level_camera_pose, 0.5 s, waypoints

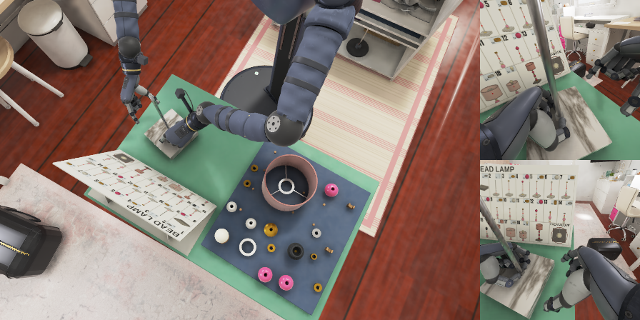R -334 1011 502, 44 82 -37, -64 0 -77, 59, tips 15 -4 125, 15 97 125, 6 43 75, -10 41 66, -22 39 59. L -252 1055 436, -37 87 34, 68 0 73, 5, tips 21 -33 107, 18 -62 107, 7 -44 64, -10 -41 57, -22 -41 52. Base. Camera 1081, 0 95 30, 100 0 0
R416753375544582463436500423059t500500500i500500500m500500500r500500500l500500500 L437764359463587534568500573005t500500500i500500500m500500500r500500500l500500500 B500500500

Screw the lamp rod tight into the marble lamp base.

Ri500499501 L437764360478587545589500545000t498489494i502511495m500500499r499500500l500500499 B500500499
